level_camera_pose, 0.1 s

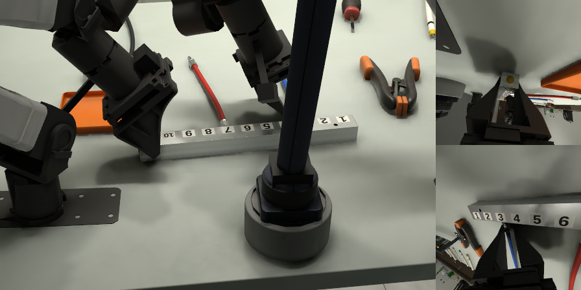R 106 558 866, 42 90 8, -89 43 -16, 18. L -96 561 801, 62 78 11, -15 -2 99, 30. Camera 578, 0 58 82, 100 1 0
R527639467542590508411543484018 L476640450562578511485498599030

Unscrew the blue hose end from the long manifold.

R527639467529596505406530484001 L476640450562578511485499599020
